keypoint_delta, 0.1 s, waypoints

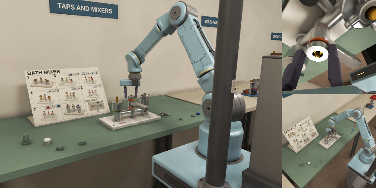R -30 256 1141, 0 100 0, 100 0 6, 42. Base. Camera 397, 0 21 98, 100 -1 0

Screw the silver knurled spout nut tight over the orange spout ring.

R500499499540501502460501498 B500500500
